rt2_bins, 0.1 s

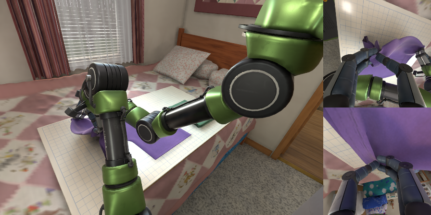R 757 -341 119, 21 46 -86, -81 58 11, 0, tips 0 -4 140, 12 8 144, -12 6 144. L 500 -194 256, 13 -10 -99, 94 -31 16, 0, tips 0 5 140, 12 -7 144, -12 -8 144. Base. Camera 182 137 614, 24 -82 -53, -94 -33 9

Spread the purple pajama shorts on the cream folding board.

0 128 128 130 131 128 128 255 128 128 128 128 128 128 128 128 128 127 125 130 127 127 128 255 128 128 128 128 128 128 128 128 128 128 128 128
